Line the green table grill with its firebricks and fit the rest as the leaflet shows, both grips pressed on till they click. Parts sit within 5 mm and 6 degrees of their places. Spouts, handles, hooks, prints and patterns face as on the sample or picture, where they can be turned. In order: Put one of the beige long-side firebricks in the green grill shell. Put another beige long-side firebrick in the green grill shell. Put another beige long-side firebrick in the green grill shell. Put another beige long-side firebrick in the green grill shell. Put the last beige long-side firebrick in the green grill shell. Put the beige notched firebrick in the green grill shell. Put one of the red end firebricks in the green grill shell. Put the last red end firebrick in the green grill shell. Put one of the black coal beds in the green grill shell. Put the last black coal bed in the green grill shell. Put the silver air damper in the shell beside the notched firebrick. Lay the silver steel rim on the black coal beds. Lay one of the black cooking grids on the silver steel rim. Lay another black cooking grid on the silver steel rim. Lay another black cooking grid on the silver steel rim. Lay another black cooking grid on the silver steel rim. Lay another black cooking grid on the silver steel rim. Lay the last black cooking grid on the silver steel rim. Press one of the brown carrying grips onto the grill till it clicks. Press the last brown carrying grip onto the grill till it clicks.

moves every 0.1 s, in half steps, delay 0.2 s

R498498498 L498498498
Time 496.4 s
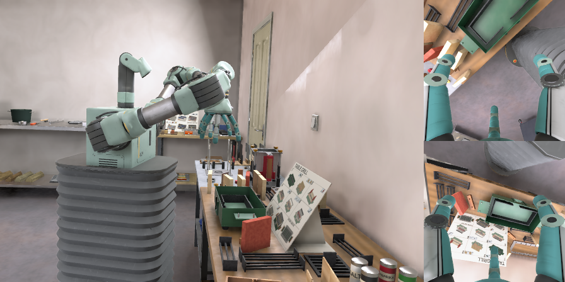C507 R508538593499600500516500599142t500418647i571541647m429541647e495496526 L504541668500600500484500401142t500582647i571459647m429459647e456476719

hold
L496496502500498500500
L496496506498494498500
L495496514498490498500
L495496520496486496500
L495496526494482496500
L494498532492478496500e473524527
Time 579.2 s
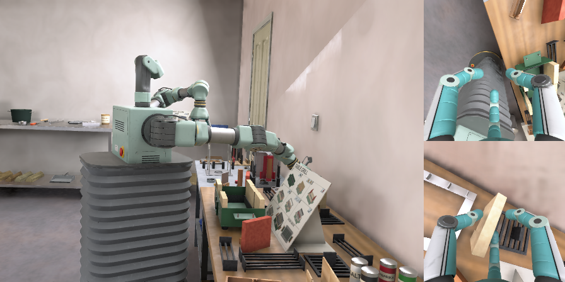C507 R624604665567574503504500400046t500469647i526516647m473516646e543539610 L486551710500600500597500523047t500532647i527485646m473484646e433505754

Rt500505498i494496497m504497498
Rt500514492i483489489m515490491 L500498496
R496496496t500522486i475483480m524484482
R498484496t500525485i476482481m524483482
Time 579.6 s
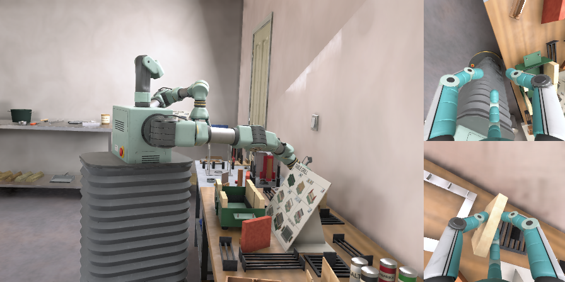C507 R624604665567574503504500400027t500479648i517512648m482512647e543539610 L486551710500600500597500523047t500532647i527485646m473484646e433505754

R496472496t500526485i485482487m516484488
R498460496i490481490m511484490
R496456496t500525486i491480490m510483490
R496464496m510482490
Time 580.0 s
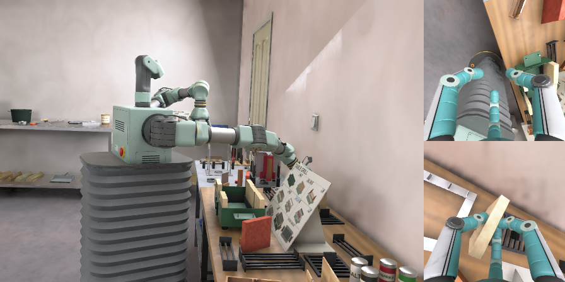C507 R624603665567574503504500400014t500480646i505510641m493510641e543538610 L486551710500600500597500523047t500532647i527485646m473484646e433505754

Ri492479490m509482490
hold
Rt500526485i494479491m508482491
hold
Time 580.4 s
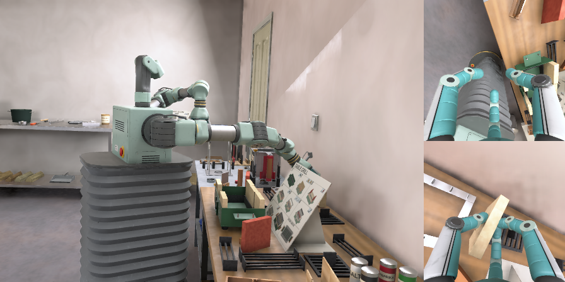C507 R624598665567574503504500400013t500479646i505510642m493509642e543534609 L486551710500600500597500523047t500532647i527485646m473484646e433505754

Rt500527484i495479491m507482491
R496490496i496478491m506482491
R496470496
R496444496t500528484i497478492m505482492
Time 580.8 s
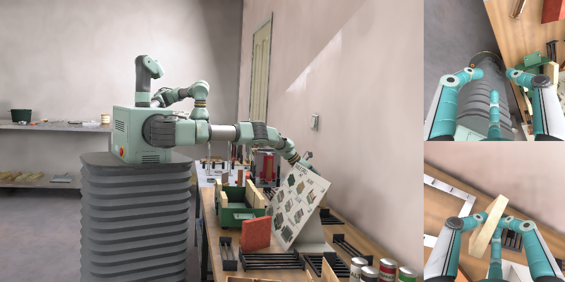C507 R624598665567574503504500400013t500479646i505509642m493509642e543534609 L486551710500600500597500523047t500532647i527485646m473484646e433505754

R496406496
R492372496i499477492m503482492
R480348493502506500500
R461338490502512500500t500529483i500478492m502481493
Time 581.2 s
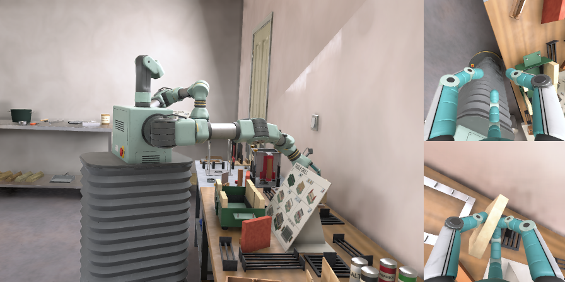C507 R624592665567574503504500400013t500478646i505509642m493508642e544530608 L486551710500600500597500523047t500532647i527485646m473484646e433505754

R433346485502520500500
R409360482500528500500
R381386478500538500500
R361412475500546500500i500479493m501480493
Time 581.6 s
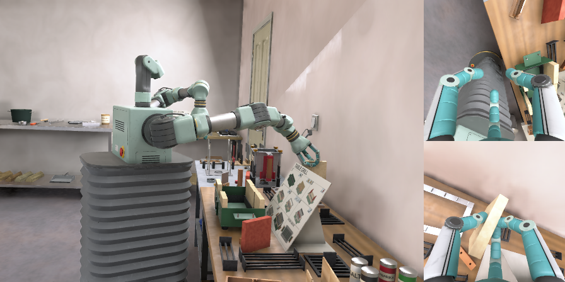C507 R620568664567574500500501400013t500478646i506509642m492508642e543514604 L486551710500600500597500523047t500532647i527485646m473484646e433505754

R344440472500552500500
R336458470500556500500
R334470468500558500500
R332476468500558502500
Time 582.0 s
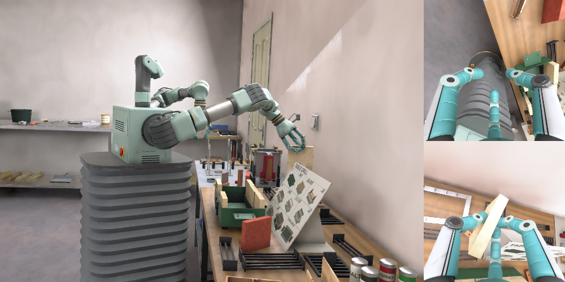C507 R601553661566574486479501402013t500478646i506509642m492508642e537497603 L486551710500600500597500523047t500532647i527485646m473484646e433505754

R332480466500558502500
R330480466500558502500e454462536
R332480464500560500500t500530482i501479494
R332480464500560500500
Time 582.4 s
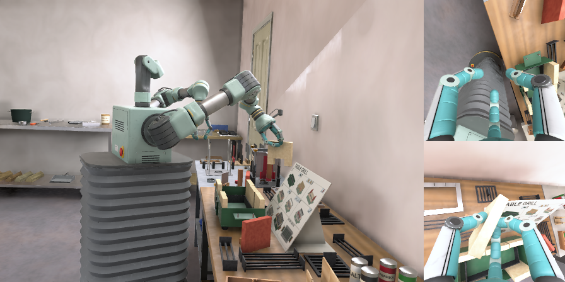C507 R575549656559574468451501413013t500478646i506508642m492508642e530486607 L486551710500600500597500523047t500532647i527485646m473484646e433505754

R334480462500562500500
R334482458500562500500
R335484452500566502500
R343490444500568502500
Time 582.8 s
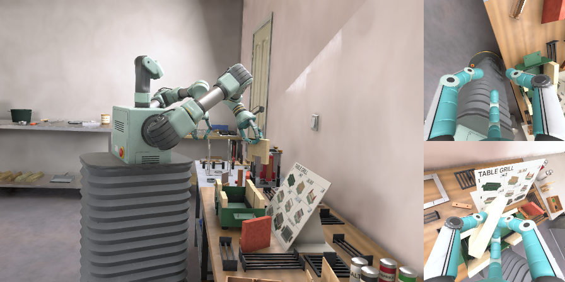C507 R549546651546574452426502432013t500478646i506509642m492508642e523480611 L486551710500600500597500523047t500532647i527485646m473484646e433505754

R361518437500570502500
R385554434500566502500e552558491
R419596444500552502500
R448622459500536500500
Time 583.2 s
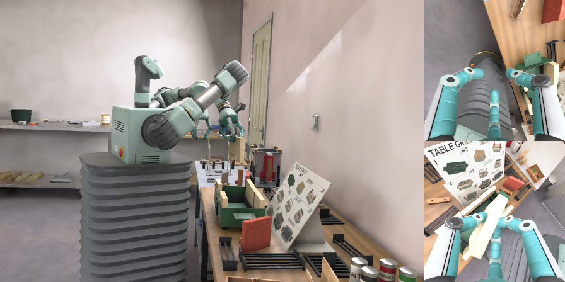C507 R527544644530575441410502457013t500478646i506509642m492508642e521478612 L486551710500600500597500523047t500532647i527485646m473484646e433505753

R471618477500520500500
R483598489
R490560495
R494530496500502502500
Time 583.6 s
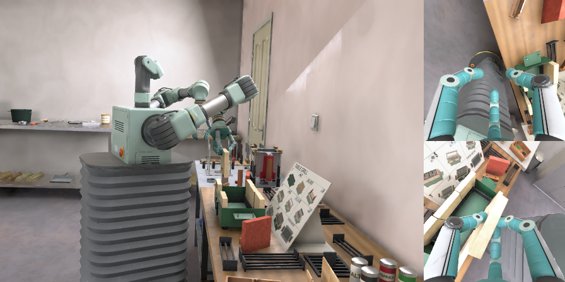C507 R514561636512575435401502483013t500478646i506509642m492508642e531493612 L486551710500600500597500523047t500532647i527485646m473484646e433505753

R496510496
hold
hold
hold
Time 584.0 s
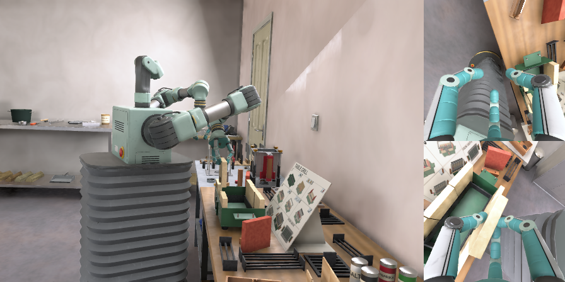C507 R513568635511575434401501485013t500478646i506509642m492508642e534500614 L486551710500600500597500523047t500532647i527485646m473484646e433505754

hold
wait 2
R500498498
hold
R500498498500500498500
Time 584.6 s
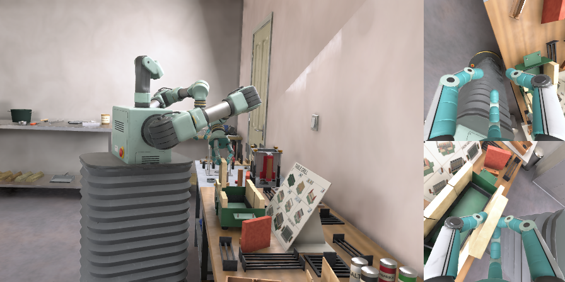C507 R513569635510575434401501485013t500478646i506509642m492508642e534501614 L486551710500600500597500523047t500532647i527485646m473484646e433505754

hold
hold
hold
R498504494502502502500
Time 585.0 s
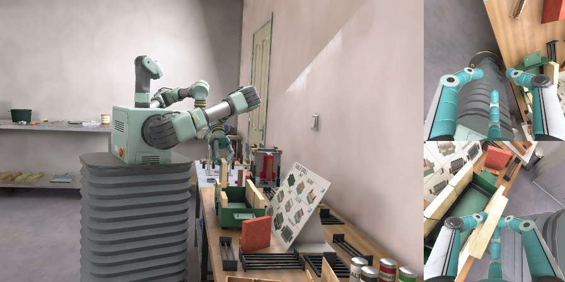C507 R513569635511574434401501485013t500478646i506509642m492508642e534501614 L486551710500600500597500523047t500532647i527485646m473484646e433505754

R498512492504504504500
R498520492
R500524492
R500518496
hold
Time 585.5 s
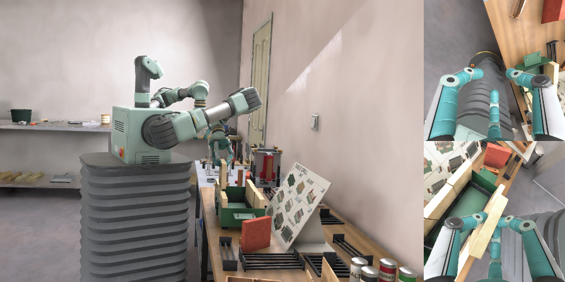C507 R513571635509575435401500487013t500478646i506509642m492508642e535503613 L486551710500600500597500523047t500532647i527485646m473484646e433505754

R498502498
hold
R498498496
hold
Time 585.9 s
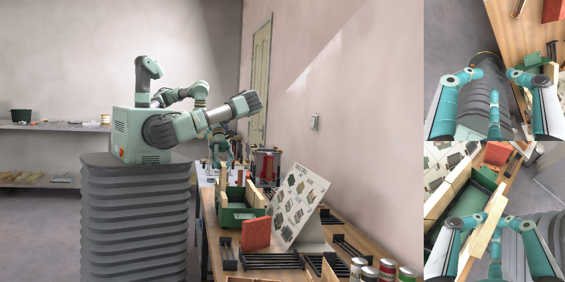C507 R513573635508576435401500487013t500478646i506509642m492508642e536505613 L486551710500600500597500523047t500532647i527485646m473484646e433505754

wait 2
R498514498
R498534498
R498552496
R498562496
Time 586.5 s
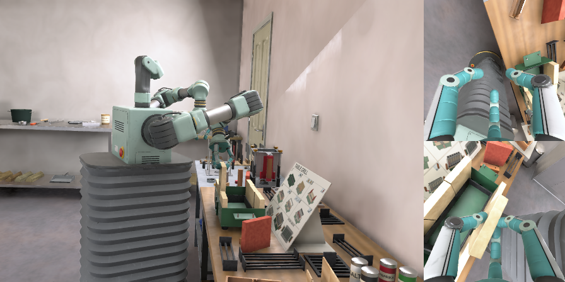C507 R513573635508576435401500487013t500478646i506509642m492508642e536505613 L486551710500600500597500523047t500532647i527485646m473484646e433505754

R498564496
R496562496
R498560498
R498560498
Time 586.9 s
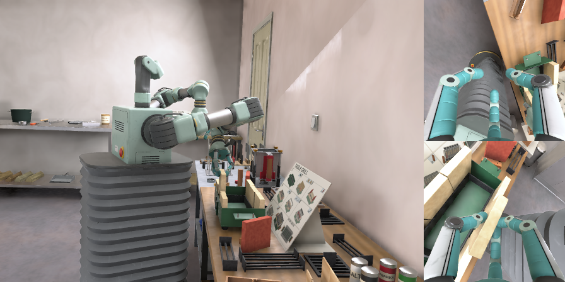C507 R513583635508576435401500487013t500478646i506509642m492508642e538512615 L486551710500600500597500523047t500532647i527485646m473484646e433505754

R498556498
R498550498
R498542496
R500532498
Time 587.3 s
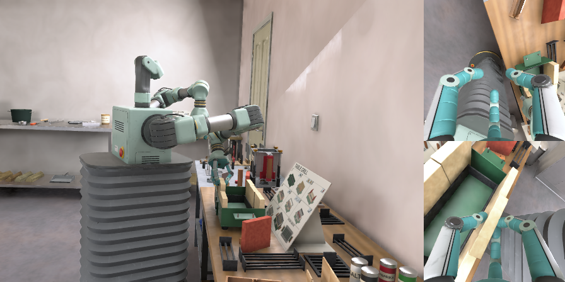C507 R513592635508576435401500487013t500478646i506509642m492508642e539520616 L486551710500600500597500523047t500532647i527485646m473484646e433505754

R500520498
hold
hold
hold
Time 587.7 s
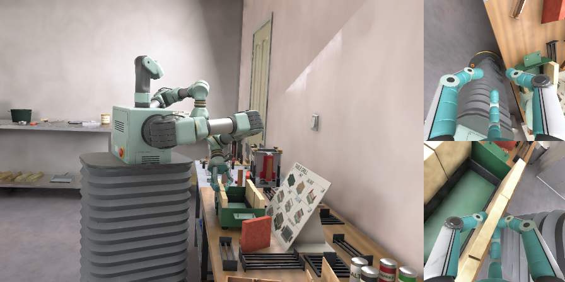C507 R513599635508576435401500487013t500478646i506509642m492508642e539525617 L486551710500600500597500523047t500532647i527485646m473484646e433505754

R498500496t500524487i499486496m503488496
Rt500508497i499496499m501496499
Rt500499500i501500500m499500500
Rt500498500i502501500m498501500
Rt500497500i503501500m497501500
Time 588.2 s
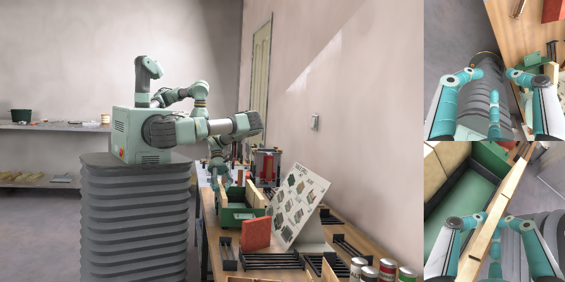C507 R513599635508576435401500487014t500478646i506509642m492509642e539525617 L486551710500600500597500523047t500532647i527485646m473484646e433505754

Rt500496499i504502500m496502500
Rt500490500i517506503m486506503
Rt500493500i517505503m485505503
Rt500497500i514504503m487504503
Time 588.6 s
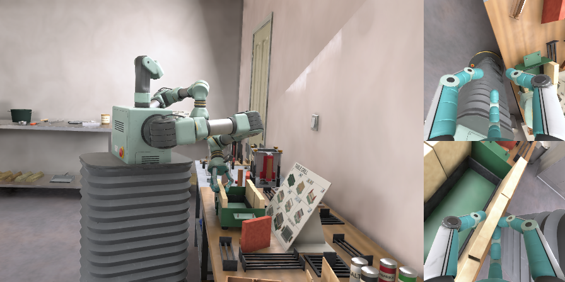C507 R513599635508576435401500487020t500474646i509511642m490510642e539525617 L486551710500600500597500523047t500532647i527485646m473484646e433505754

Rt500501500i507502502
Ri504501501m496501501
hold
hold
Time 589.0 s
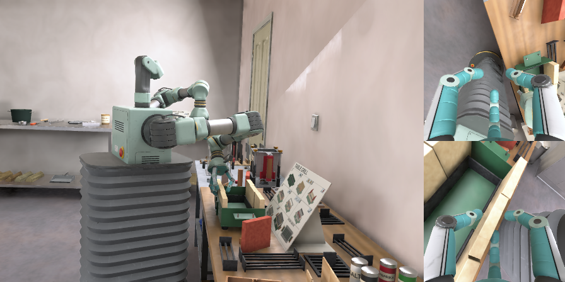C507 R513599635508576435401500487045t500468646i526516646m475515646e539525617 L486551710500600500597500523047t500532647i527485646m473484646e433505754

R500478498e502494496 L520496507500502500500
R500456496502502502500e503474488 L543498518500504500500
R504428496506502502500e505452478 L580500534500508500500
R508408494512500503500e508432462 L608504547500512500500
R519382489528500505500 L631510556502514500500
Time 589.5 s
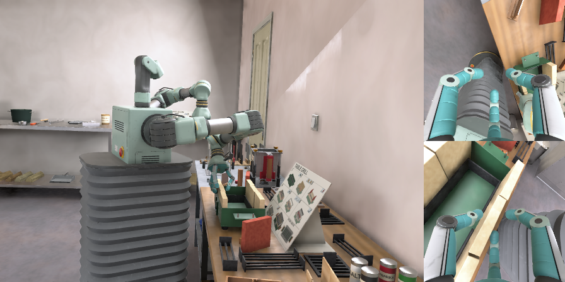C507 R513596635508576436401500487047t500468647i527516646m473515646e539524616 L489551711500600499598500522047t500532647i527485646m473484646e434505753

R529364485544500506500 L643518561502516498500
R541354478560500507500 L647528561502518498500
R547354474571500509500 L645538561502518498500
R549364474573500508500 L643550559502520498500
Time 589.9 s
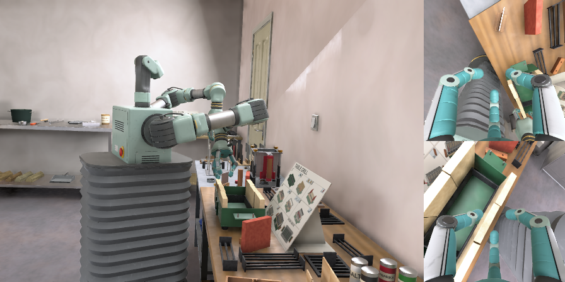C507 R516579634506585448401499487047t500468647i527516646m473515646e542513606 L509553720499600499599501515047t500532647i527485646m473484646e444504749

R547376474571500509500 L637564557502520498500
R539400478560500507500 L631582554502522498500
R529424485546500506500 L619598548502524498500
R518452491528500505500 L602614537502524498500
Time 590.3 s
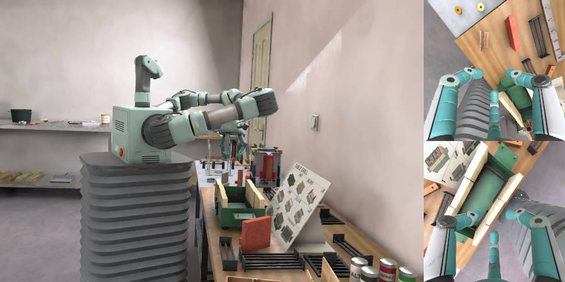C507 R524559631501599484401499487047t500468647i527516646m473515646e545503578 L531561729499600499600501505047t500532647i527485646m473484646e460507741

R508474496 L581620528502522498500
L557610519502518498500
R498494500502500500500 L537590510502514498500
L518556505
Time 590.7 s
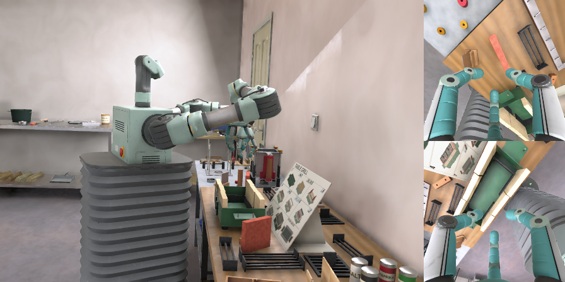C507 R527551630499600500401499487047t500468647i527516646m473515646e545503564 L548578735499600500600501492047t500532647i527485646m473484646e476518730

R496498498 L506528500500506498500
R496498498
hold
hold
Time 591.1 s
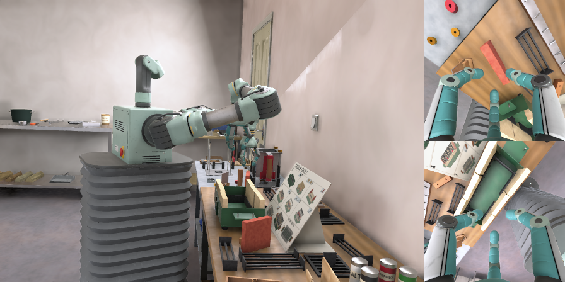C507 R527551630499600500401499487047t500468647i527516646m473515646e545503563 L552587737500600500599500487047t500532647i527485646m473484646e481525725

hold
hold
hold
R496498502 L492498498
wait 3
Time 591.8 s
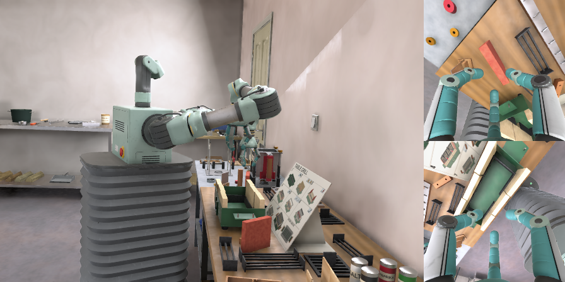C507 R527551630499600500401499487047t500468647i527516646m473515646e545503563 L552588737500600500599500487047t500532647i527485646m473484646e481526725

hold
hold
L496516500
L496534500
L494554500
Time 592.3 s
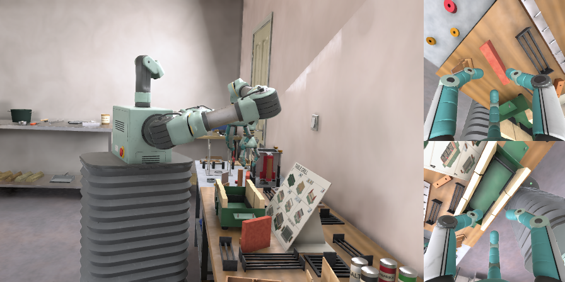C507 R527551631499600500401499487047t500468647i527516646m473515646e545503564 L551588737500600500599500487047t500532647i527485646m473484646e481526726

L494562500502498498500
L496564500
L496560500
L496550498500500500500
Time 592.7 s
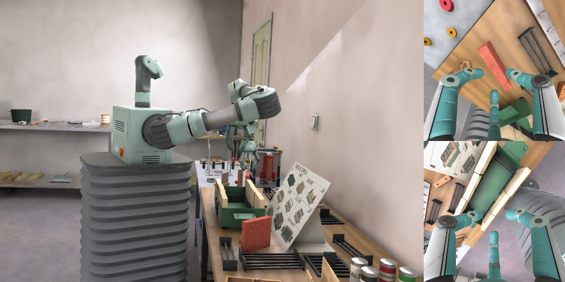C507 R527551631499600500401499487047t500468647i527516646m473515646e545503564 L551595737500600500599500487047t500532647i527485646m473484646e481530726

L496540498
hold
L496512498
hold
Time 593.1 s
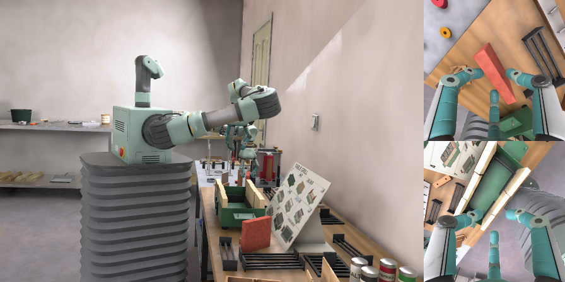C507 R527551631499600500401499487047t500468647i527516646m473515646e545503564 L551603737500600500599500488047t500532647i527485646m473484646e481535726

Lt500495500i497502500m503502500
Lt500487500i490506500m510506500
Lm510506500
Lt500488500i490506500m510506500
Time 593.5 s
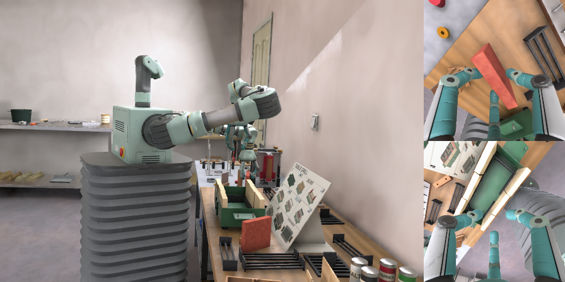C507 R527551631499600500401499487047t500468647i527516646m473515646e545503564 L551605737500600500599500487045t500531647i526485646m473484646e482536725

Lt500495498i496503498m504503498
Lt500486493i485510491m515510491
Lt500477486i476516482m524516482
Lt500475485i475517481m525518481
